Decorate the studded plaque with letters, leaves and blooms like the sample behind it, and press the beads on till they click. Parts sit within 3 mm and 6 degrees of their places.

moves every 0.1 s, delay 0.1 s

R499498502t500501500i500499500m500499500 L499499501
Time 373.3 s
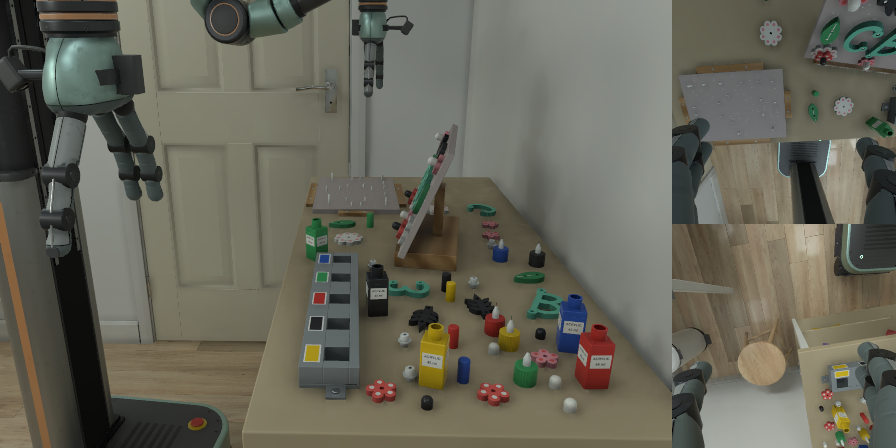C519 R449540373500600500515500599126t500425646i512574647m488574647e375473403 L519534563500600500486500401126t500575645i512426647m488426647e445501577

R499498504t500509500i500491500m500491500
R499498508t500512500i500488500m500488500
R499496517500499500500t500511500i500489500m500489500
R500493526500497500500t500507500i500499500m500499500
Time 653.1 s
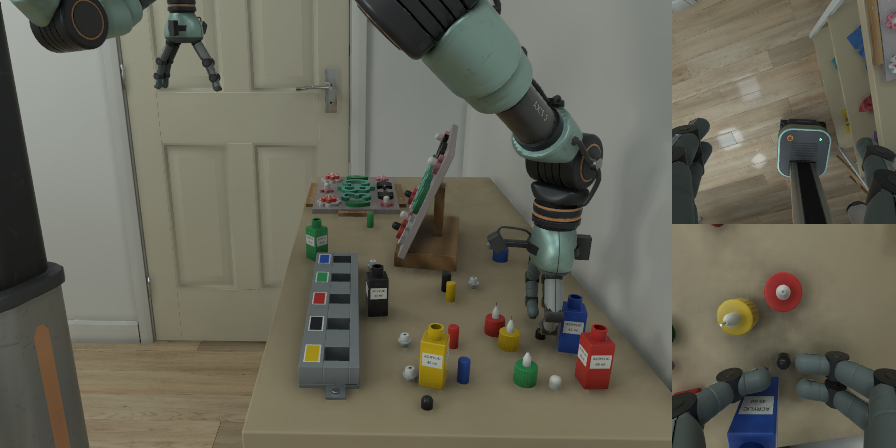C519 R571600427500600500518500598019t500481629i512517630m488517631e518494391 L418534580500600500592500461126t500575645i512426647m488426647e386501512

R498509498
R499509499
R499507500
R498505500
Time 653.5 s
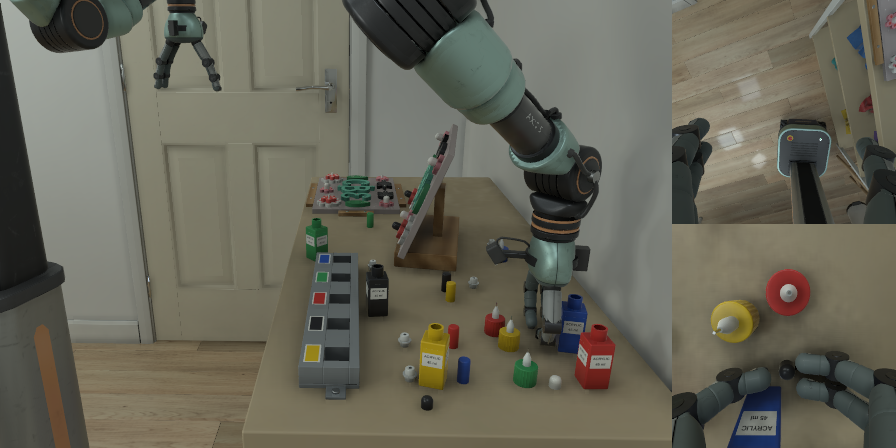C519 R571604426500600500518500598019t500481629i512517630m488517631e517496393 L418534580500600500592500461126t500575645i512426647m488426647e386501512

hold
hold
hold
Rt500505500i500495500m500495500
hold
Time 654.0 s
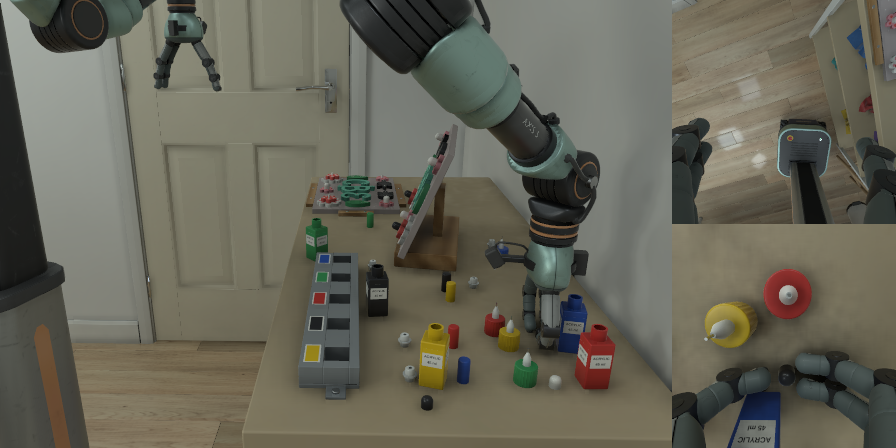C519 R571605426500600500518500598019t500481629i512517630m488517631e516497395 L418534580500600500592500461126t500575645i512426647m488426647e386501512

Rm500495500
Rt500503500i500495500m500495500
Rt500503500i500495500m500495500
Rt500503500i500495500m500495500
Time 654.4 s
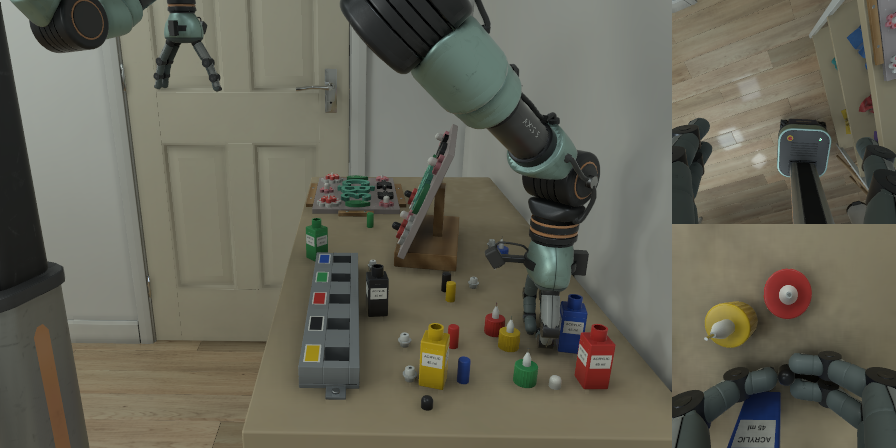C519 R571605426500600500518500598008t500486629i512511630m488511631e516497395 L418534580500600500592500461126t500575645i512426647m488426647e386501512

Rt500499500i500495500m500499500
Rt500500499i500500499m500499499
Rt500502498i500499498m500498498
Rt500504498
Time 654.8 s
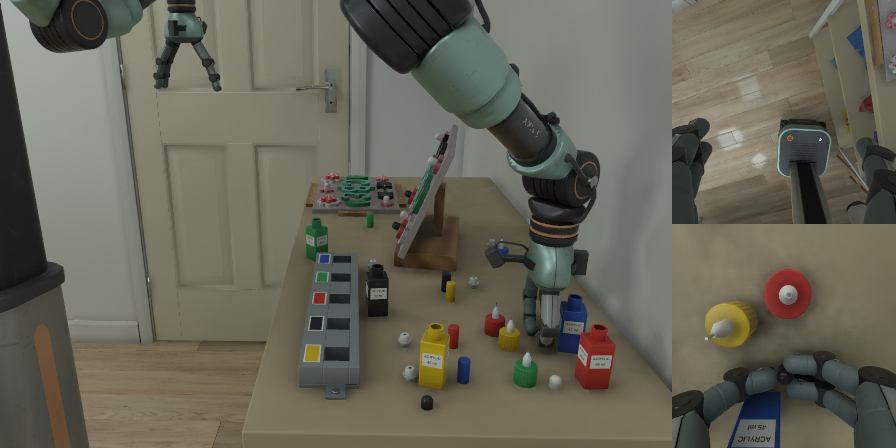C519 R571605426500600500518500598006t500486629i512509630m488509630e516497395 L418534580500600500592500461126t500575645i512426647m488426647e386501512

R499497500t500502499i500500499m500499500
R499493500t500502499i500499500m500499500
R498487499t500502499m500498500
R496479500500499500500i500498500m500498499
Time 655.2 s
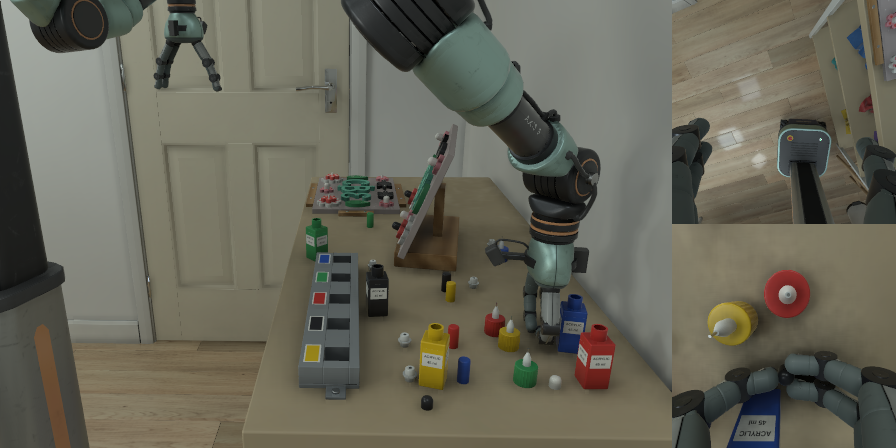C519 R571604426500600500518500598005t500487629i512509630m488509631e516497394 L418534580500600500592500461126t500575645i512426647m488426647e386501512

R490473502500497500500
R480470505500494500500t500503499m500498499
R469471508500492500500i500498499m500497499
R458473510500491500500i500497499
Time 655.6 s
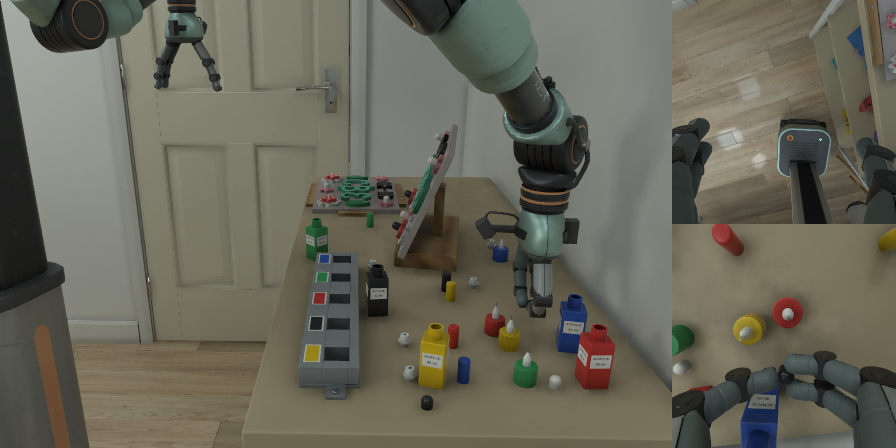C519 R565593428501600500512500599004t500488629i512509630m488509630e519488385 L418534580500600500592500461126t500575645i512426647m488426647e386501512

R449476510500490501500
R444479509500488501500t500504498m500497498
R445481507500488501500
R450484504501489501500
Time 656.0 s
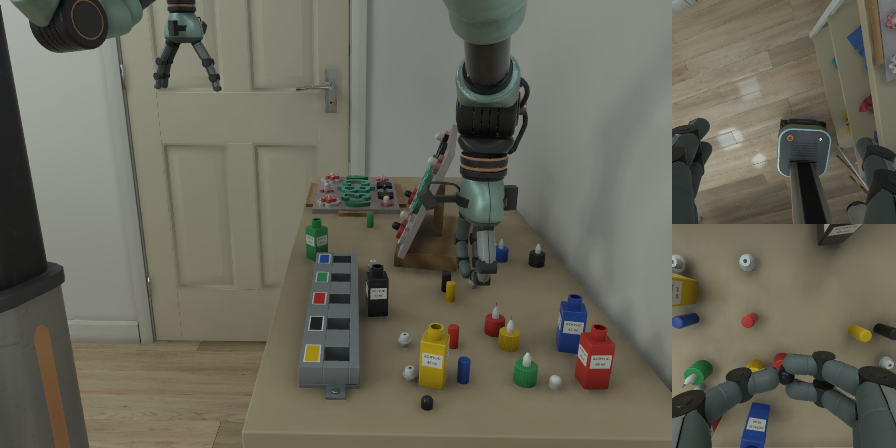C519 R545584432500600500496500600003t500488629i512508630m488508630e523475376 L418534580500600500592500461126t500575645i512426647m488426647e386501512

R464488502501492501500
R477492501500494500500
R487495500500496500500
R494498499
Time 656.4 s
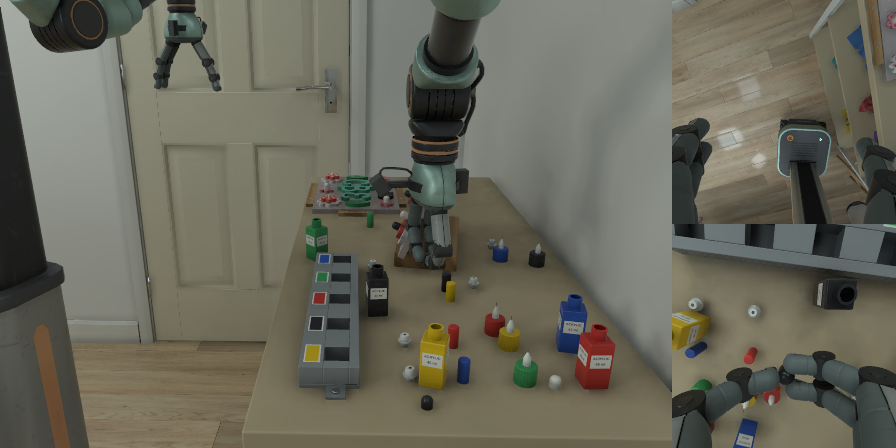C519 R531580433501600500485500599003t500488629i512508630m488508630e524469374 L418534580500600500592500461126t500575645i512426647m488426647e386501512

R498499499500499501500
R499499500
hold
hold
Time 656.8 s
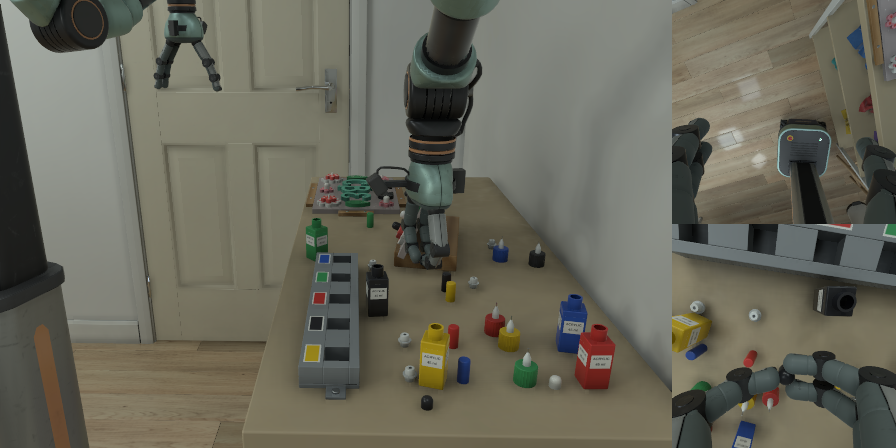C519 R531580433499600500484500599003t500488629i512508630m488508630e524468374 L418534580500600500592500461126t500575645i512426647m488426647e386501512

B502502503
B507508511
B515518522
B523529534
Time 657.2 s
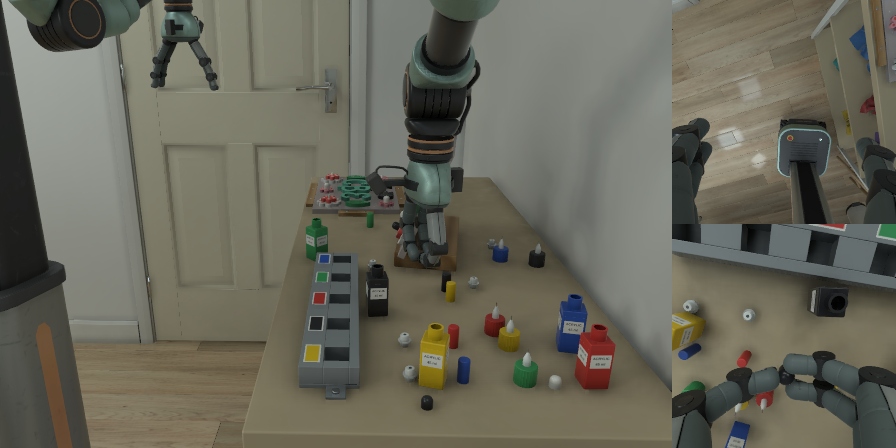C519 R530580437499600500482499598003t500488629i512508630m488508630e524468376 L415533581499600500593501462126t500575645i512426647m488426647e384501513

R496497505499500499500 B530538545
B536545554
B539550559
B541553562
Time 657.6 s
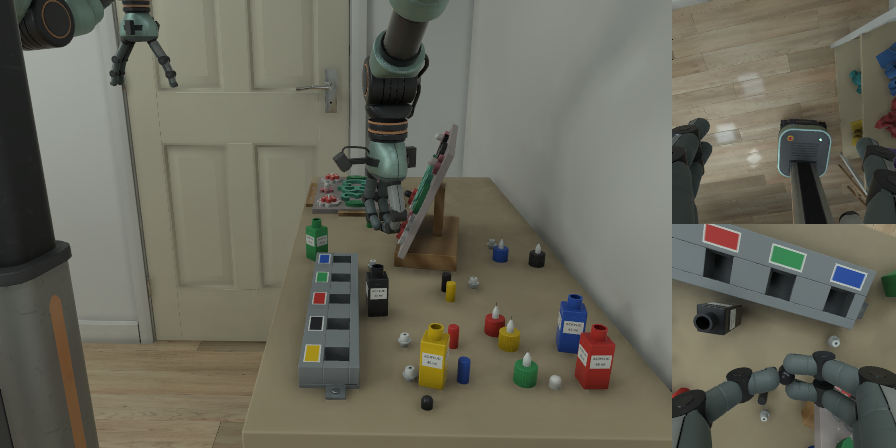C519 R517580472500600500469500595003t500488629i512508630m488508630e520469407 L383534601500600500597500475126t500575645i512426647m488426647e365501527

B540554563
R500499495 B540553563
B537549560
B533543553
